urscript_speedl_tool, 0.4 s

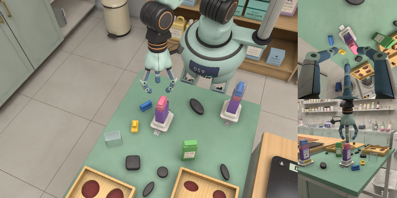R 6 672 556, 0 98 -20, 4 -20 -98, 54, tips 0 -35 147, 31 18 147, -30 18 146. Camera 1678, -3 80 60, 100 4 0

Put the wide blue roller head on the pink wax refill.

speedl(in_tool([-0.046, -0.077, 0.060, 0.24, 0.22, -1.33]), a=5)
rq_move(157)
set_thumb([0.000, 0.000, 0.000])
set_index([0.000, 0.000, 0.000])
set_middle([0.000, 0.000, 0.000])
